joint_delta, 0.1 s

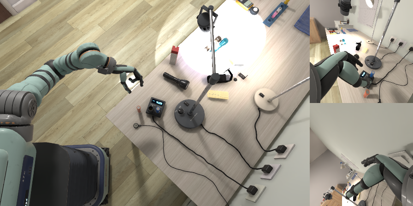R joints 49 42 30 128 -130 82 -109, 534 -234 1084, 25 97 7, 97 -25 -4, 81, tips 13 -10 103, 18 89 104, 3 90 105. L joints 12 47 36 134 -145 94 -136, 487 344 843, 34 -69 -64, -84 -53 13, 27, tips 12 -12 104, 13 -66 105, 5 -36 63. Torso joints 87. Camera 541 48 1546, 3 31 -95, 100 -5 1

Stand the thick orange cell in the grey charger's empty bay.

R500499500500500499500500 L423418484483540369408501t500500500i500500500m500500500
